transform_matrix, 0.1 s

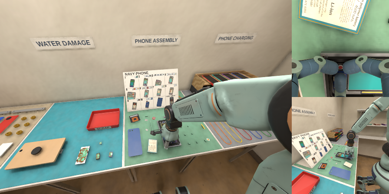R 309 31 15, -1 0 -100, 86 -51 -1, 9, tips 0 -12 132, 11 6 132, -11 6 132. Base. Camera 64 196 576, 76 -12 -64, -16 -99 0
matrix: 0.507 0.862 -0.007 0.309 0.862 -0.507 0.003 0.031 -0.001 -0.008 -1.000 0.015; gripper: 0.009; thumb: 0.000 -0.012 0.132; index: 0.011 0.006 0.132; middle: -0.011 0.006 0.132
base: 0.000 0.000 0.000

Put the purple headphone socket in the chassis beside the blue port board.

gripper: 0.012; thumb: 0.000 -0.014 0.132; index: 0.012 0.007 0.132; middle: -0.012 0.007 0.132
